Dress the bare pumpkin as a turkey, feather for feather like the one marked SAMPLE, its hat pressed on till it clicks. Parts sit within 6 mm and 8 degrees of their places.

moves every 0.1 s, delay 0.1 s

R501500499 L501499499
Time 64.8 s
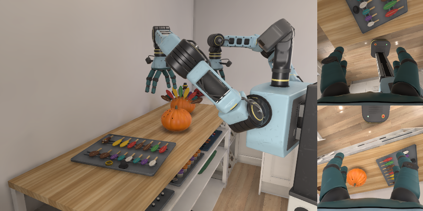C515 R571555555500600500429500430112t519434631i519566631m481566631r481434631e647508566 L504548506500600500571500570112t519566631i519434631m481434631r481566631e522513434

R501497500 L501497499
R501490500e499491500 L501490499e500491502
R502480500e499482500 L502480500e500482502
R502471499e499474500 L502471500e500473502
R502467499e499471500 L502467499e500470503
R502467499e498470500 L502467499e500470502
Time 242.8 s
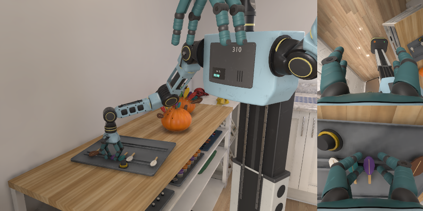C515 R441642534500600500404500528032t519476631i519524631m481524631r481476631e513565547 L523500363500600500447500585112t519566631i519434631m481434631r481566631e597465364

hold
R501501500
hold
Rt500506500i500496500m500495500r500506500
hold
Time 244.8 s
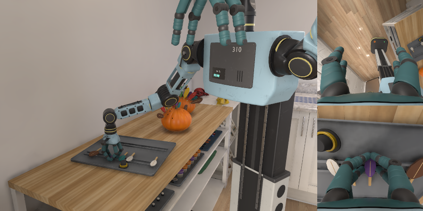C515 R440643534500600500404500528000t519496630i519507631m481520631r481481631e513565546 L523500363500600500447500585112t519566631i519434631m481434631r481566631e597465364

R501496500t500513493i500480488m500477491
R501493500
R501488500
R501484500
R501481500
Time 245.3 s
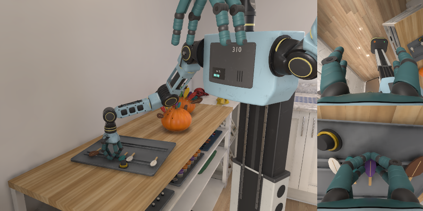C515 R440641534500600500404500528000t519497630i519507631m481520631r481481631e513565547 L523500363500600500447500585112t519566631i519434631m481434631r481566631e597465364

R502482500m500477490
R502486500
hold
R501496500
hold
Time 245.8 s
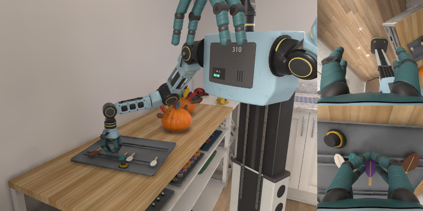C515 R440636534500600500404500528000t519497630i519507631m481520631r481481631e514564549 L523500363500600500447500585112t519566631i519434631m481434631r481566631e597465364

hold
hold
R507487510495503501500
R514475521490507502500
R527466538483511503500
R538463551478514505500t500515492i500477486m500474489r500525489
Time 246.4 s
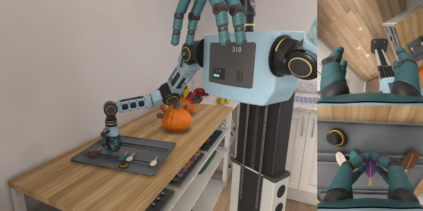C515 R442633536499600496405500531000t519497630i519507631m481520631r481481631e516564552 L522500363500600500447500585112t519566631i519434631m481434631r481566631e597465364

R548464562477515508500t500517490i500474483m500471486r500528486
R555465567478516512500t499518489i500472481m500469484r500530484
R559467569482516516500
R562468569485517520500
R565469568490518525500t500518489
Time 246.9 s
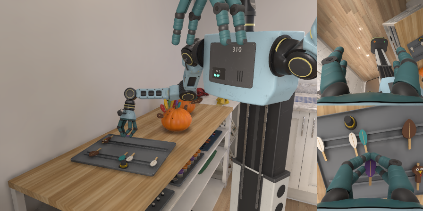C515 R458619557484594469413501548000t519497630i519507630m481520631r481482630e542562561 L523499364500600500447500585112t519566631i519434631m481434631r481566631e597465364

R567470567493520529500
R568471566497522533500
R569471565499524536500
R568472564501526539500
R568473563503529541500
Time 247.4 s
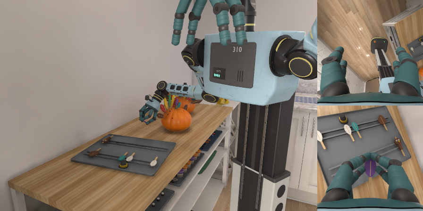C515 R481607582442575469432477570000t519497630i519507630m481520631r481482630e571562550 L523500363500600500447500585112t519566631i519434631m481434631r481566631e596465364

R566474562505532542500
R563476562507535541500
R556478560509538538500
R549482557510539534500
R538488551510538527500r500530485
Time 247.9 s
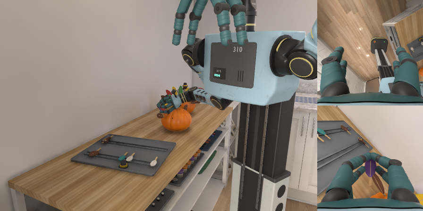C515 R504595607406533504486449585000t519497630i519507630m481520631r481482630e577567532 L523500363500600500447500585112t519566631i519434631m481434631r481566631e596465364

R527494546509534521500
R515502538507527515500
R505507530505519510500
R500508520503511506500
hold
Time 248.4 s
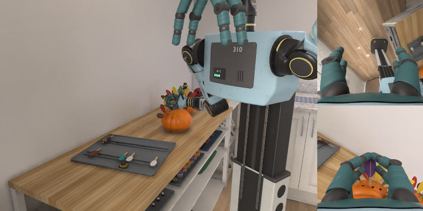C515 R515592625411503545535443574000t519497630i519507630m481520631r481482630e568574527 L523500363500600500447500585112t519566631i519434631m481434631r481566631e597465364

hold
R501501501t499513493i500479488m500477490r500522490
Ri500480489r500521491
hold
hold
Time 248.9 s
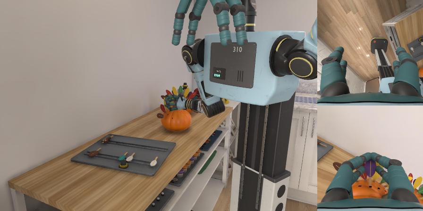C515 R514593628413500549540443572000t519497630i519507631m481520631r481481631e565575527 L523500363500600500447500585112t519566631i519434631m481434631r481566631e597465364

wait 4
R500500501
hold
hold
hold
R501500500
hold
R501501501
R501502503
R501503504
R501504504
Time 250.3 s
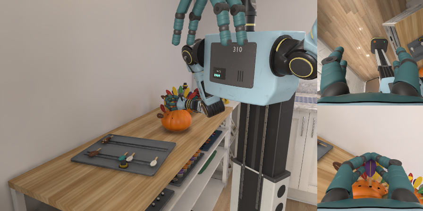C515 R514594629413500549540443572000t519497630i519507631m481520631r481481631e565575528 L523500363500600500447500585112t519566631i519434631m481434631r481566631e596465364

R502505504
R502505504
R502506504
R502506504
R502507504
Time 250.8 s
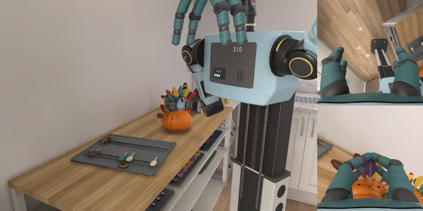C515 R515596630413500549540443572000t519497630i519507631m481520631r481481631e564575530 L523500363500600500447500585112t519566631i519434631m481434631r481566631e596465364

R503507504
R503507504
R503506504
R502507504
R502507504
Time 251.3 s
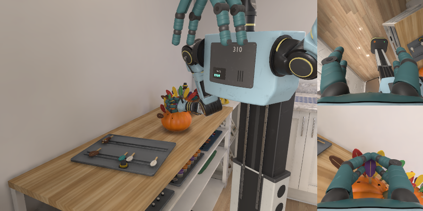C515 R515598632413500549540443572000t519497630i519507631m481520631r481481631e563574532 L523500363500600500447500585112t519566631i519434631m481434631r481566631e596465364

R503507504i500479488
R503506504
R502505503
hold
hold
